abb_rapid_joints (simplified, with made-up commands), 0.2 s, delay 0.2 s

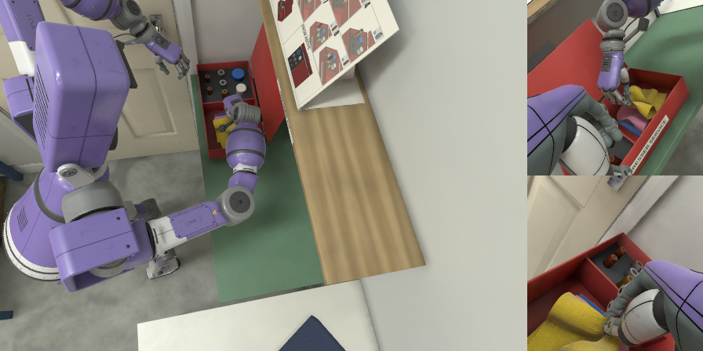R joints 98 5 -81 69 85 -51 -30, 523 173 86, 7 6 -100, 6 100 7, 0, tips 18 47 123, 23 56 126, 6 49 125, -13 47 122. L joints 25 140 -34 126 23 24 75, 377 331 213, 4 -3 -100, -75 65 -5, 31, tips 15 -24 124, 21 -69 125, 4 -70 125, -13 -70 122. Torso joints 421. Base. Camera 259 -389 1113, 24 28 -93, 89 -43 11
T_ROB_R: MoveAbsJ [98.0,4.6,-81.4,69.4,85.4,-51.3,-30.0], v10, fine, tool0;
T_ROB_R: g_MoveTo 0.0;
T_ROB_R: Set_thumb [18.3,46.8,123.0];
T_ROB_R: Set_index [23.4,56.4,125.8];
T_ROB_R: Set_middle [5.7,48.9,124.8];
T_ROB_R: Set_ring [-12.9,47.0,121.7];
T_ROB_L: MoveAbsJ [24.5,140.2,-33.5,126.3,22.8,23.8,75.1], v10, fine, tool0;
T_ROB_L: g_MoveTo 31.1;
T_ROB_L: Set_thumb [14.7,-23.6,124.0];
T_ROB_L: Set_index [20.9,-69.3,125.0];
T_ROB_L: Set_middle [4.3,-70.1,125.3];
T_ROB_L: Set_ring [-12.6,-70.3,121.6];
Set_torso [420.9];
Set_base [0.0,0.0,0.0];

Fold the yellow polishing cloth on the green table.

T_ROB_R: MoveAbsJ [97.9,3.7,-79.0,67.3,90.1,-54.6,-44.5], v50, fine, tool0;
T_ROB_R: Set_thumb [21.1,80.7,102.1];
T_ROB_R: Set_index [19.4,31.4,113.8];
T_ROB_R: Set_middle [5.2,38.6,119.2];
T_ROB_L: g_MoveTo 31.2;
T_ROB_L: Set_thumb [14.9,-24.1,124.0];
T_ROB_L: Set_index [20.9,-69.2,125.0];
T_ROB_L: Set_middle [4.3,-69.5,125.4];
T_ROB_L: Set_ring [-12.5,-69.6,121.6];
Set_base [0.0,-0.2,0.0];
